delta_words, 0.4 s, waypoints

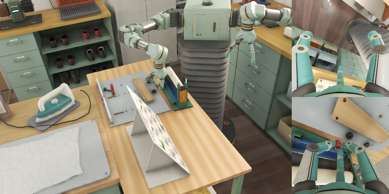R -3 892 1319, -6 98 20, -29 -21 94, 13, tips 0 -23 147, 9 5 147, -9 5 146. L 450 721 1282, 0 100 0, -97 0 23, 142, tips 0 82 147, 71 -41 147, -71 -41 147. Base. Camera 1875, -5 59 80, 100 9 0

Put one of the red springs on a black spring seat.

R right 48 up 132 away 107 cw 2 close 13t500505498i497496498m503498499 L right 0 tipaway 0 B500500500
